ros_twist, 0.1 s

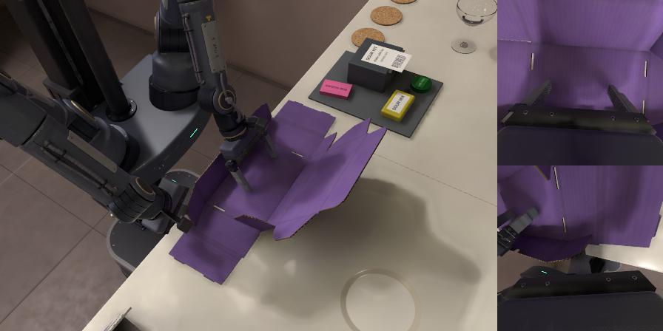R 348 -167 37, -1 49 -87, 2 -87 -49, 0. L 423 27 18, 43 0 -90, 0 -100 0, 110. Base. Camera 862 -508 940, -40 46 -79, 82 56 -10

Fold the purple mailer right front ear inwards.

right_twist: {linear: {x: 0.088, y: 0.053, z: 0.038}, angular: {x: 0.00, y: 0.00, z: 0.00}}
right_gripper: {position: 0.000}
left_twist: {linear: {x: 0.000, y: 0.000, z: 0.000}, angular: {x: 0.00, y: 0.00, z: 0.00}}
left_gripper: {position: 0.110}
cmd_vel: {linear: {x: 0.000, y: 0.000}, angular: {z: 0.00}}
